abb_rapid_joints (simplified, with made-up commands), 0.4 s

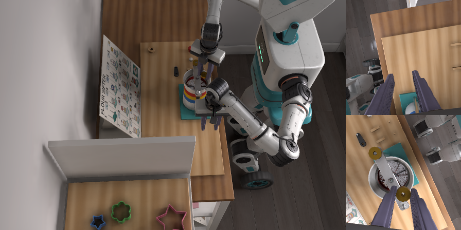R joints 122 -2 -93 75 -58 95 22, 391 73 272, -1 -1 -100, -83 56 0, 29. L joints 125 62 -96 104 112 -110 -46, 395 323 270, -1 0 -100, 100 -1 -1, 38. Torso joints 327. Base. Camera 602 1020 1569, -5 -50 -86, -100 5 2
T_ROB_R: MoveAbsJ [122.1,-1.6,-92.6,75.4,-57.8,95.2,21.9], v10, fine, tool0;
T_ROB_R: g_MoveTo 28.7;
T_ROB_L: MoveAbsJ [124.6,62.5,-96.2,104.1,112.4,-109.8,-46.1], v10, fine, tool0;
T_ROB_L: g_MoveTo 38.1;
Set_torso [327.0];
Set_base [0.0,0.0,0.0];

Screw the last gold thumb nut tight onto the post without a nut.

T_ROB_R: MoveAbsJ [122.1,-13.4,-90.7,55.0,-59.6,100.5,6.4], v300, fine, tool0;
T_ROB_R: g_MoveTo 0.1;
T_ROB_L: MoveAbsJ [124.6,62.5,-96.2,104.1,112.5,-109.8,-46.1], v10, fine, tool0;
Set_base [-0.1,0.0,0.0];
